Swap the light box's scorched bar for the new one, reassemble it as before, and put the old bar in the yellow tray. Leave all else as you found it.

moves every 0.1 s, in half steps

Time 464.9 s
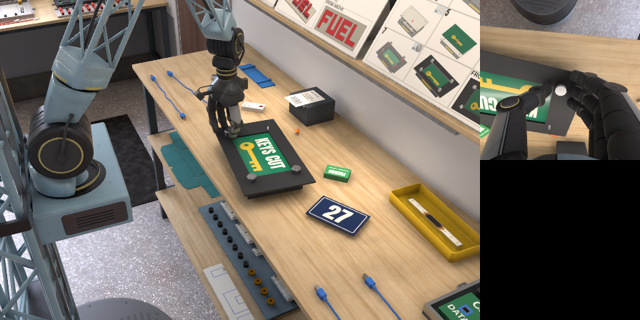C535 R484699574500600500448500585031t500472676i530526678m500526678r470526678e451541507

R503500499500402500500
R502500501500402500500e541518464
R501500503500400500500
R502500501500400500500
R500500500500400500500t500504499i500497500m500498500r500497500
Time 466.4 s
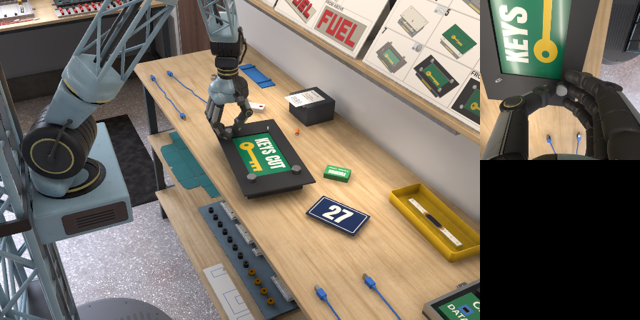C535 R484699574500600500403500474021t500481674i530517676m500524678r470516676e466548494

R498500499500602500500m500491498
R498500499500602500500
R496500498500600500500m500490497r500499500
R497500501499600502500i500499500
R497500501499600502500t500509497
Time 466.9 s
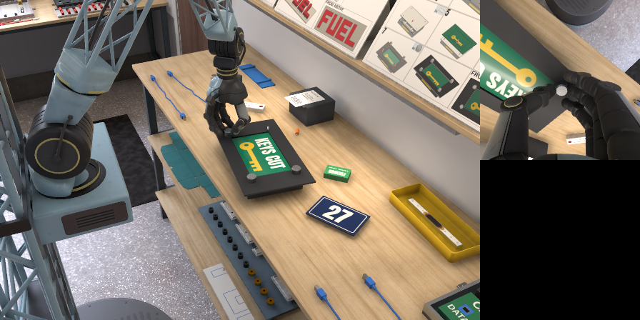C535 R484699574500600500424500564020t500481674i530515676m500524678r470514676e455542504

R497502501500600500500
R497500501500598500500
R499500502500596500500m500490497
R499502502500596500500
R498502504500596500500
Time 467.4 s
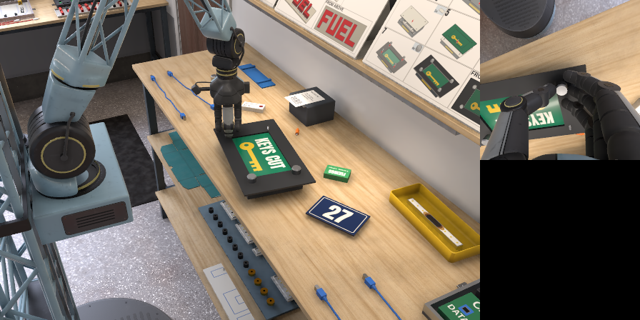C535 R484699574500600500497500600020t500481675i530514676m500524678r470514676e446539511

R500502504500596500500
R500500504500596500500
R500500504500596500500
R503502504500594500500
R503502504500594500500
